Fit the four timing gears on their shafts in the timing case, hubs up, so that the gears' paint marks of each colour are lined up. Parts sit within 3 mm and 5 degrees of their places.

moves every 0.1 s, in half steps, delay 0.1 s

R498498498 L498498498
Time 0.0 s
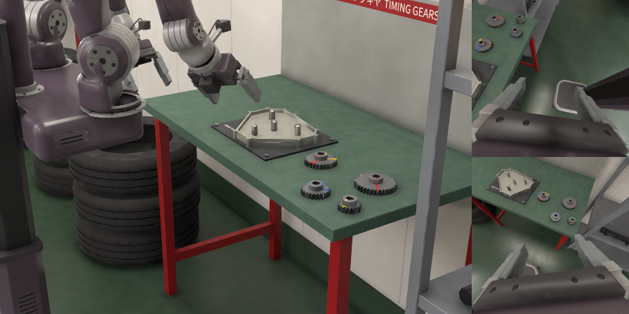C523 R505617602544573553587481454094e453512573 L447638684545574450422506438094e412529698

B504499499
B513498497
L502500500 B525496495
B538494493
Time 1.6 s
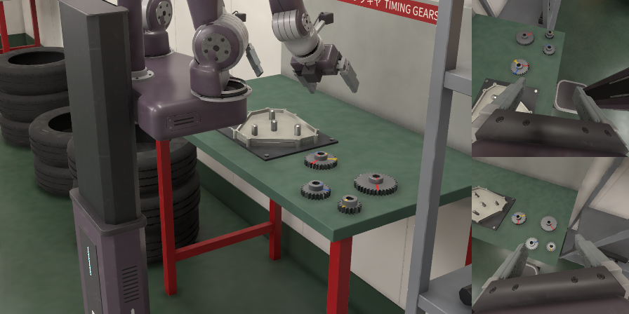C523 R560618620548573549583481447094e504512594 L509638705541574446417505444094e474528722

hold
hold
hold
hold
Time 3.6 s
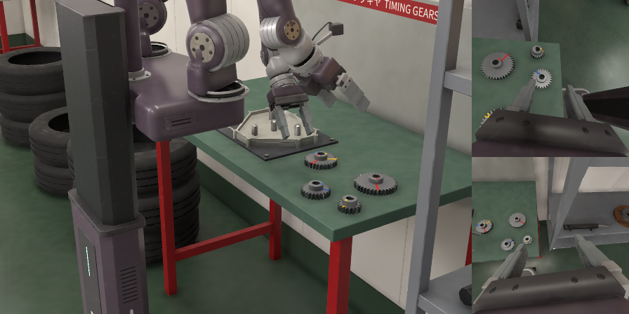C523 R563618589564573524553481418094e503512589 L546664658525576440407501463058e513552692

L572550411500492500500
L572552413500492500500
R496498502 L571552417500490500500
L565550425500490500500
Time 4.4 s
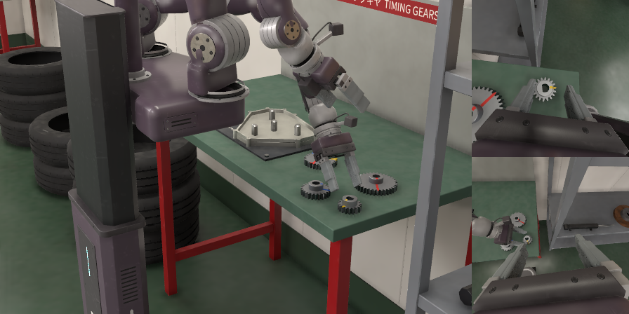C523 R563618589564573524553481418094e503512589 L572685626528577443411500455058e523579665

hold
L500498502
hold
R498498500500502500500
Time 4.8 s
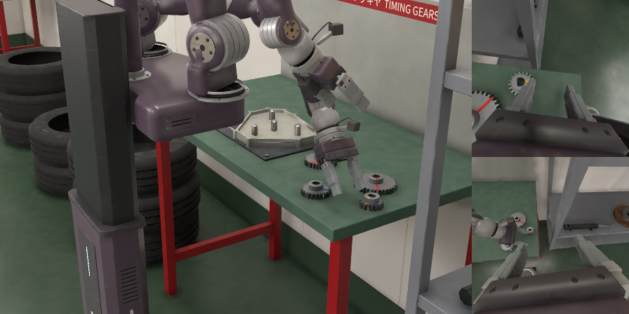C523 R563618589564573524553481418094e503512589 L573686625529577443411500455058e523582664

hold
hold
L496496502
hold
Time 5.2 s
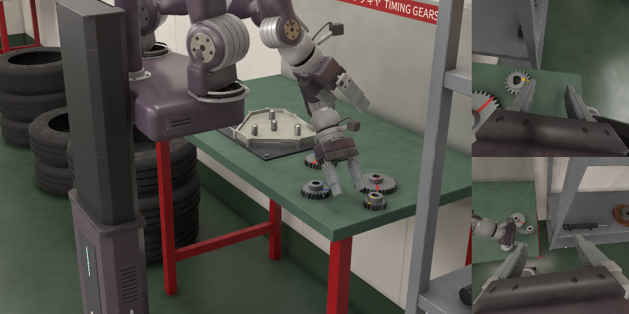C523 R563618589564573524552481417094e503512589 L573686625529577443411500455058e523582664

hold
hold
L511482505
L531468509498502500500
L561482515
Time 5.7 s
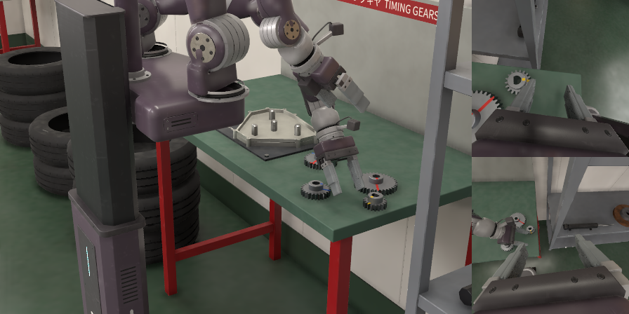C523 R563618589564573524552481417094e503512589 L574685626529577443411500455058e523581664

L578508521498500500500
L570522522
L547524515500496498500
L521516506
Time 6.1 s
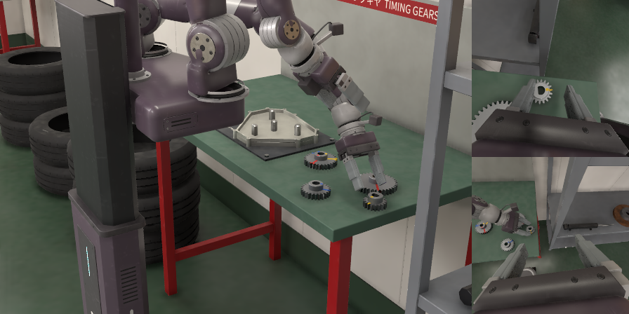C523 R563618589564573524552481417094e503512589 L588685629528576442410499456058e525591668

L506504503
hold
hold
L498500500500500500500
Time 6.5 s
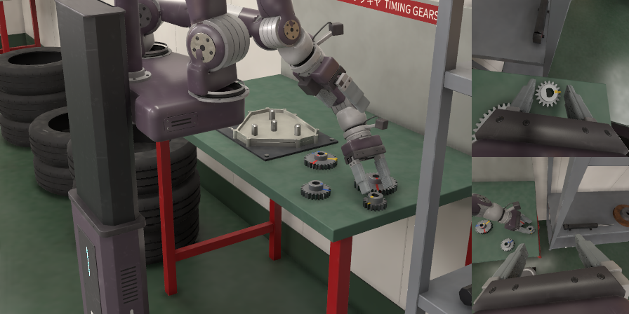C523 R563618589564573524552481417094e503512589 L592687630530576443411500454058e524595669

L498504500
L498506498
L498508498
L496510498
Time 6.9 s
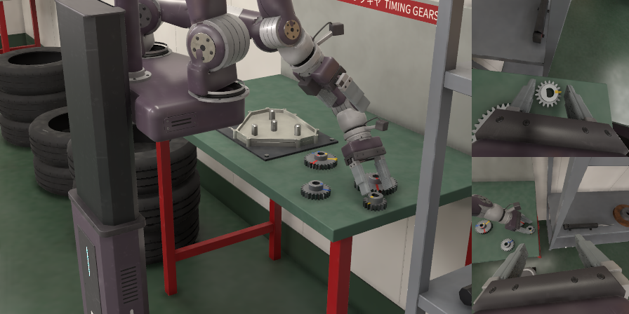C523 R563618589564573524552481417094e503512589 L592688630530576443411500454058e524597668

L496510498
L498508498
L498510500
L498508500500500500489
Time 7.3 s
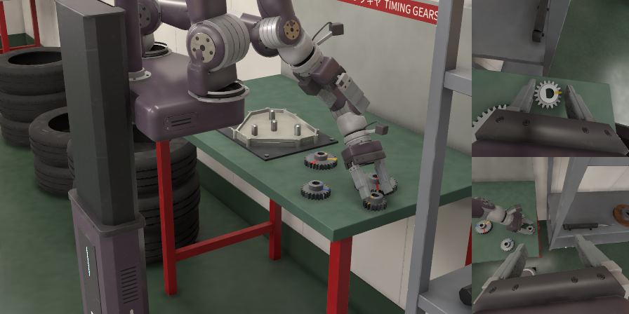C523 R563618589564573524552481417094e503512589 L592691629530576443411500454058e524600668

L498506500
hold
hold
L500498502500500500460
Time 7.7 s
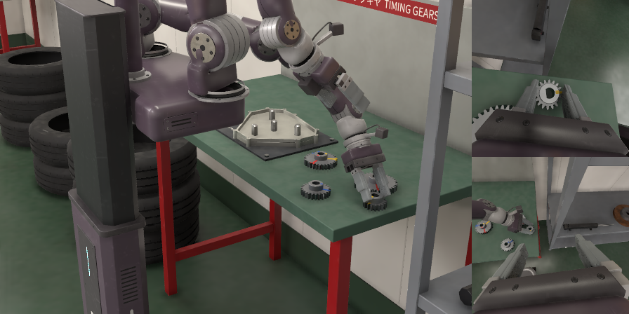C523 R563618589564573524552481417094e503512589 L592692629529577443411500454047e523602668

L498498502500500500460
L498498500500500498490
L498498500500500500490
L498498500500500500490
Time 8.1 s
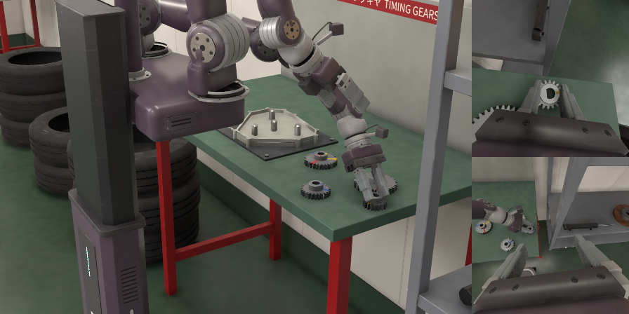C523 R563618589564573524552481417094e503512589 L592692629530576443411500454037e523603668

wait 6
L496498500
hold
hold
L494472503500498500500
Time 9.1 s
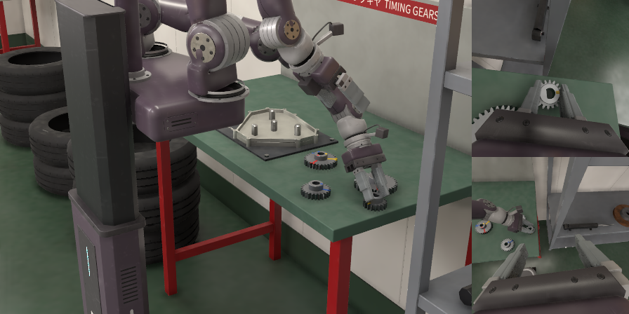C523 R563618589564573524552481417094e503512589 L592692629529576443411500454037e523603668

L493446507500494500500
L491428525502476500500
L479430544504456502500
L467442561504442504500
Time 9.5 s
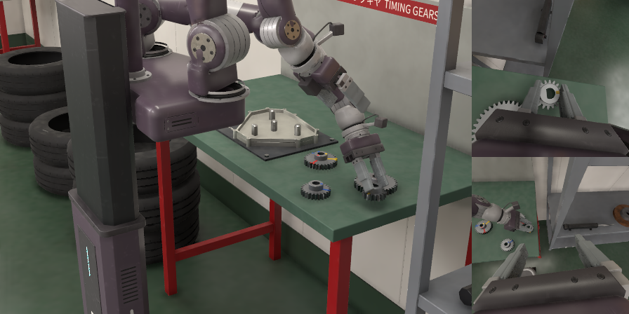C523 R564618589564573524553481417094e503512589 L590682633536577447418500443037e524582668

L460460568503436506500
L458474574505434507500e478436496
L460480572505436507500e479450494
L468488553504454504500e483470494
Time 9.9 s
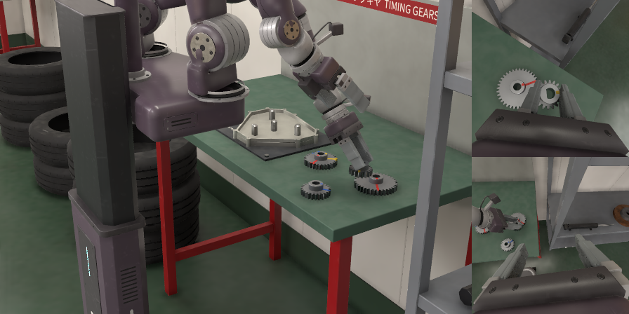C523 R563618589564573524552481417094e503512589 L584675645552579467447499415037e521569668

L480492532502472502500e490484497
L488492521502482502500e490492499
Re498502502 L490492519500484500500e480498500
Re500500500 L492494519500484500500e459512504
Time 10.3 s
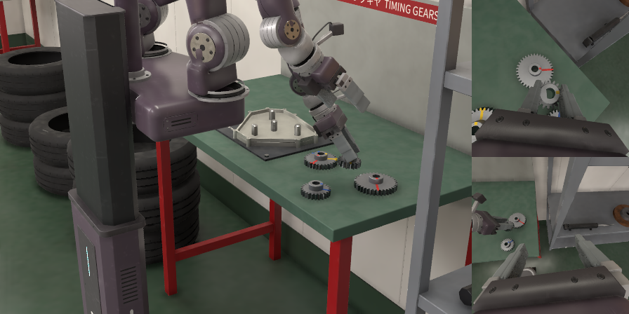C523 R563618589564573524552481417094e503512590 L579674654556581482471499404037e517565668

Re504498498 L490494519500484500500e433526507
Re506498499 L486494519502484500500e421536507
Re506500499 L480496520502484500500e421542507
Re504500498 L482496520500484502500e427544508
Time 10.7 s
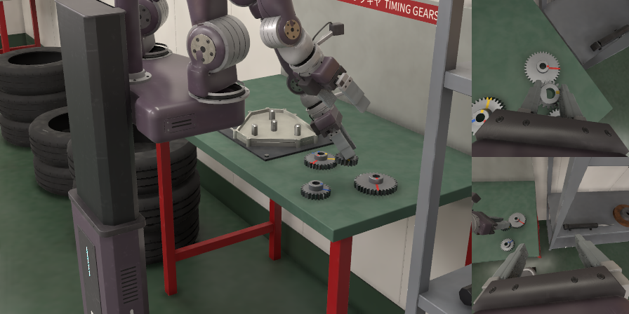C523 R563618589564573524553481417094e503512589 L578673657557581489481500402037e506570669

Re504500498 L481496522500484502500e435542509
L483496526502482500500e453526505
L483494526502480500500e476506501
L485494527502480500500e492492499
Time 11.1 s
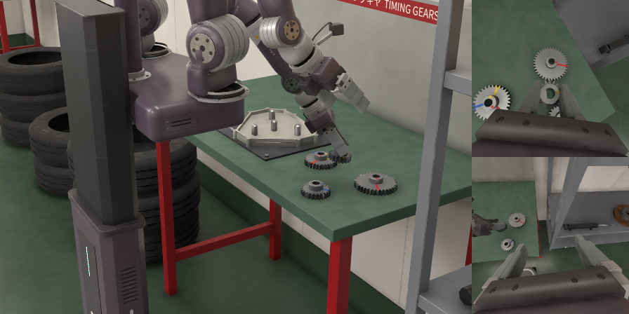C523 R563618589564573524553481417094e504512589 L574673662557582497495500400037e492577670

L485494525500480500500e496490500
Re496502504 L483496522500480500500e500488500
L476496534502474500500e498486500
Re498500500 L461492558502456500500e496476502
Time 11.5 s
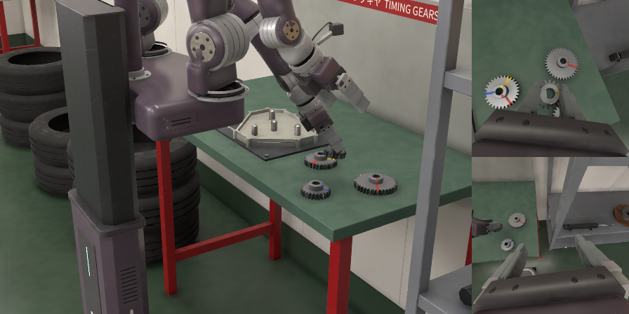C523 R563618589564573524552481417094e503512589 L571673668557582506510501400037e491574670

Re498500500 L447492581502440500500e498472504
Re496500502 L438494592504434498500e502474504
R496498502 L435494596504432498500
L431494597504432496500
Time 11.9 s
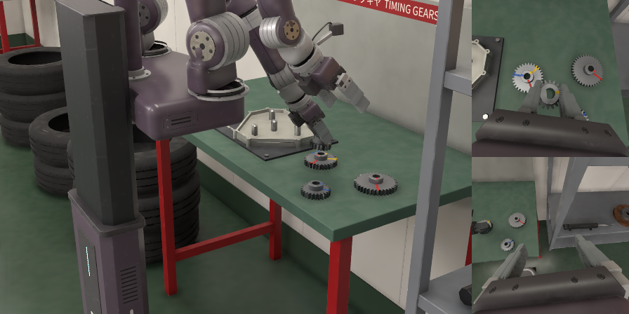C523 R563618589564573524552481417094e503512589 L560672685549582530550502413037e490569672

L427498599506432497500
L423498600506432497500
L420498602506430497500
L416500604504430496500
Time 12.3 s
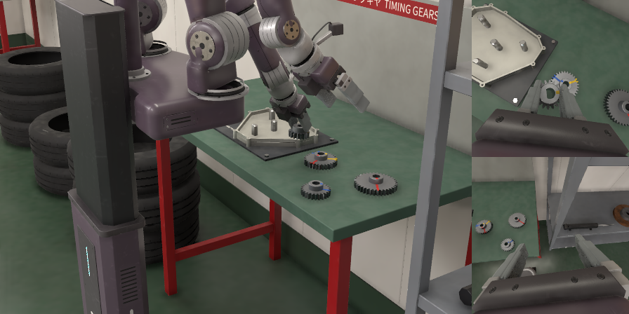C523 R563618589564573524552481417094e503512589 L547671703534579551582502442037e489568675

L416502602504432496500
L415504599504432498500
L415506593502434498500
L420508586502440498500
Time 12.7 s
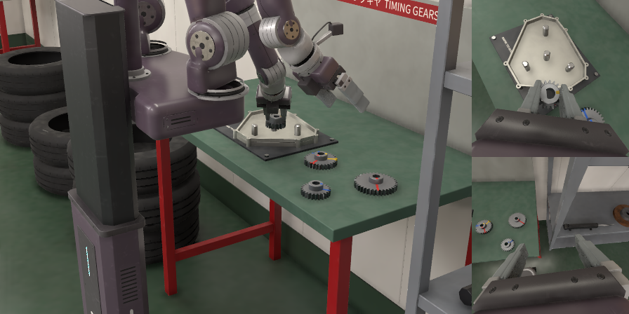C523 R563618589564573524553481417094e503512589 L530672725507577563599500489037e490569683

L432512573502450500500
L450516551502466500500
L468514531500482500500
L485506512500492500500
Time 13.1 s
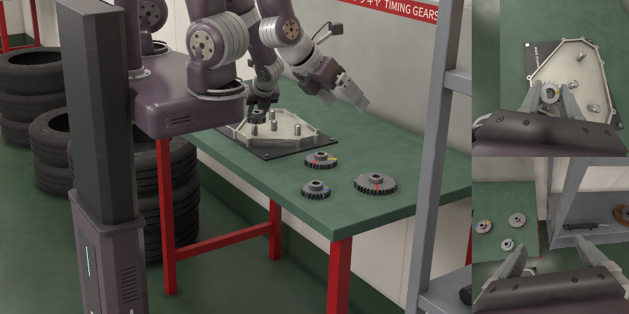C523 R563617590564573524553481417094e503512589 L517675741485577562597499524037e491573692

hold
hold
L498498498
L498500500
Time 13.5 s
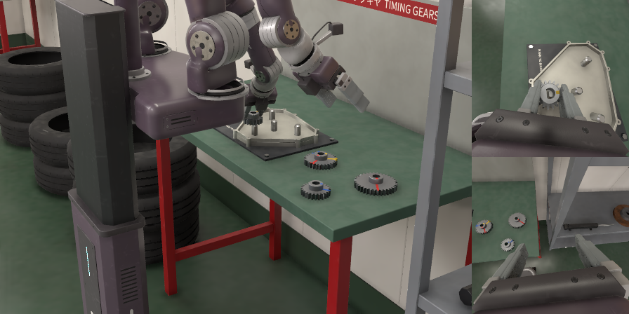C523 R563618589564573524552481417094e503512589 L515676743483577562596499528037e491574693

L502502502
L504504504500500498500
L505504507
L504506504e508504505
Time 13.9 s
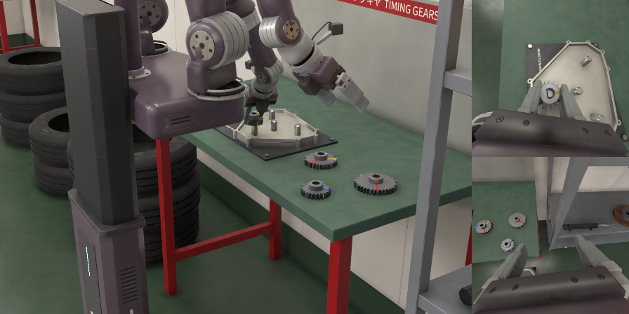C523 R563618589564573524552481417094e503512589 L516677743483577562596499528037e491575694

L500506500e510504505
L498508498e508506503
L498508498e506506503
L498508500e504508502
